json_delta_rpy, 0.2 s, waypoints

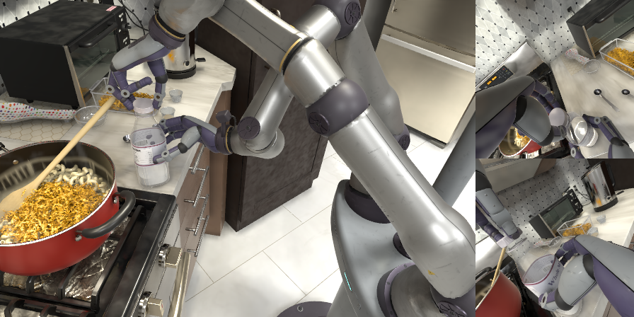R 592 -104 89, 88 33 -35, 35 -94 1, 63, tips 17 9 137, 26 88 138, 5 87 137, -15 85 134. L 605 -98 208, -2 3 -100, -100 5 2, 34, tips 17 -25 137, 25 -76 137, 6 -76 138, -11 -28 70. Camera 432 522 579, -3 -77 -64, -100 0 6

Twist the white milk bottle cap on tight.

{"right": {"position": {"x": -0.1, "y": 0.3, "z": -0.2}, "rotation": {"roll": -0.1, "pitch": 0.0, "yaw": 0.1}, "grip": 0.45, "thumb": {"thumb_x": -1.0, "thumb_y": 13.0, "thumb_z": -1.0}, "index": {"index_x": 0.0, "index_y": -8.0, "index_z": -1.0}, "middle": {"middle_x": 0.0, "middle_y": -5.1, "middle_z": -1.0}, "ring": {"ring_x": 0.0, "ring_y": -1.0, "ring_z": -0.5}}, "left": {"position": {"x": 0.1, "y": -0.5, "z": -1.2}, "rotation": {"roll": 0.0, "pitch": 0.1, "yaw": -0.1}, "grip": 0.18, "thumb": {"thumb_x": 1.3, "thumb_y": -20.9, "thumb_z": -5.1}, "index": {"index_x": 0.0, "index_y": 8.8, "index_z": -1.9}, "middle": {"middle_x": 0.0, "middle_y": 9.5, "middle_z": -3.0}, "ring": {"ring_x": 0.1, "ring_y": 0.0, "ring_z": 0.7}}}
